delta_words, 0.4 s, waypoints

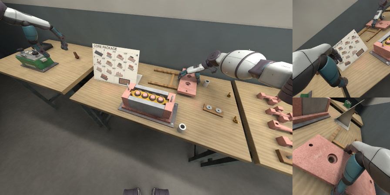R 372 580 656, 1 100 1, -94 1 35, 119, tips 21 -23 146, 30 139 147, 6 137 152. L -461 233 498, 1 100 -1, -49 0 -87, 69, tips 21 -13 153, 29 -103 155, 6 -103 155. Base. Head 0 51. Camera 615, 0 78 63, 100 0 0

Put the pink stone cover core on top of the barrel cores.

R right 1 tipaway 0t500505503i500499501m500500499 L right 0 close 1t500501500i500500500m500500500 B500500500
